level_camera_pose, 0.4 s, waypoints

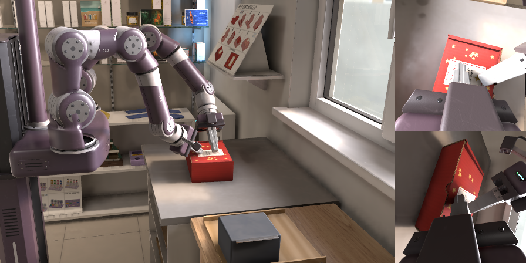R 7 513 1350, 50 60 62, 36 -80 48, 0. L 66 507 1358, 18 78 -59, -98 7 -21, 0. Base. Camera 598, 0 31 95, 100 -1 0
R502628587550560562536420548000 L516627589518578441402507479000 B500500500

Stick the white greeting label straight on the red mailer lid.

R502623584550561562537421548000 L515621593517579441402506480000
